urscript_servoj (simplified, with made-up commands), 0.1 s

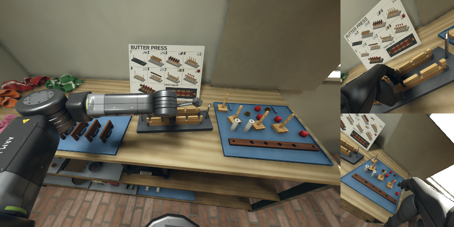R joints 4 82 48 119 88 -98 24, 370 -435 259, 0 0 -100, 100 0 0, 96, tips 15 -12 123, 21 106 124, 4 106 125, -13 107 122, -28 104 102. L joints 95 26 -92 107 47 -87 95, 539 49 64, 5 -5 -100, -98 -20 -4, 26, tips 15 -26 125, 24 -67 126, 6 -68 125, -10 -41 60, -22 -40 55. Torso joints 192. Base. Head 6 37. Camera 153 7 497, 69 8 -72, 10 -99 -2
right: servoj([0.0695, 1.4297, 0.8345, 2.0831, 1.5303, -1.7130, 0.4103])
right: rq_move(0)
right: set_thumb([0.015, -0.012, 0.123])
right: set_index([0.021, 0.106, 0.124])
right: set_middle([0.004, 0.106, 0.125])
right: set_ring([-0.013, 0.107, 0.122])
right: set_little([-0.028, 0.104, 0.102])
left: servoj([1.6657, 0.4533, -1.6003, 1.8614, 0.8223, -1.5226, 1.6604])
left: rq_move(186)
left: set_thumb([0.015, -0.026, 0.125])
left: set_index([0.024, -0.067, 0.126])
left: set_middle([0.006, -0.068, 0.125])
left: set_ring([-0.010, -0.041, 0.060])
left: set_little([-0.022, -0.040, 0.055])
set_torso([0.192])
set_base([0.000, 0.000, 0.0000])
set_head([0.1002, 0.6484])

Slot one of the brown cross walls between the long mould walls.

left: rq_move(183)
left: set_index([0.024, -0.068, 0.126])
left: set_ring([-0.010, -0.041, 0.065])
left: set_little([-0.021, -0.039, 0.056])
set_base([0.000, 0.000, -0.0004])
